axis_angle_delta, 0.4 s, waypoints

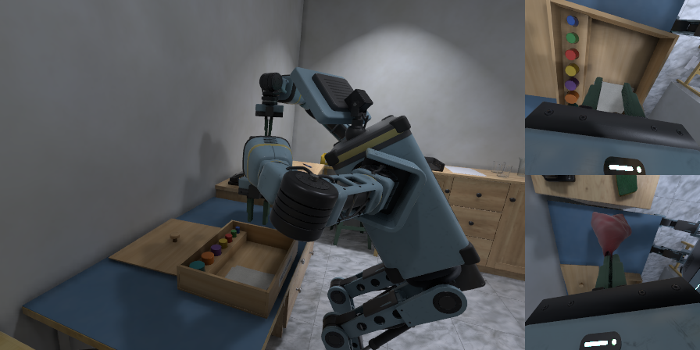R 493 -66 354, 0 -1 -100, -94 -34 0, 3. L 384 305 143, 0 0 -100, -100 0 0, 36. Base. Camera 141 978 462, 32 -91 -25, -94 -34 5

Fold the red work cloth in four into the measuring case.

right position: 0.0 0.0 0.0; rotation: 0.00 0.02 1.00 0.2; gripper: 0.5
left position: 0.0 0.0 0.0
base: 0.0 0.0 0.0
